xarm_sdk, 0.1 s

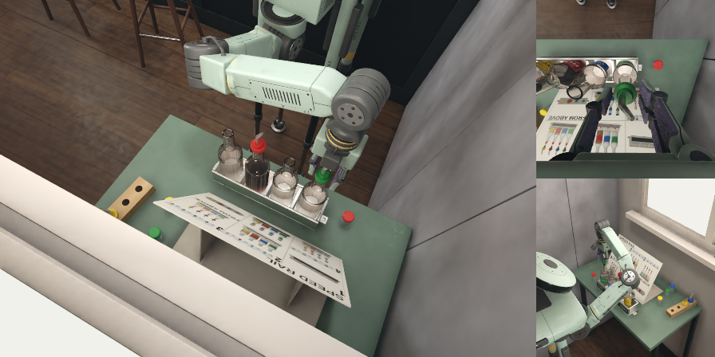R 585 329 244, 0 0 -100, -9 100 0, 43. Base. Camera 932 362 847, -40 -20 -90, -54 84 5
arm.set_servo_cartesian([585.3, 328.9, 244.0, 179.9, 0.0, -174.8])
arm.set_gripper_position(308)
base.move(0.0, 0.0, 0.0)

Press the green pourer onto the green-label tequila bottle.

arm.set_servo_cartesian([585.1, 328.8, 245.9, 179.9, -0.1, -174.7])
arm.set_gripper_position(324)
base.move(-0.1, -0.1, 0.0)
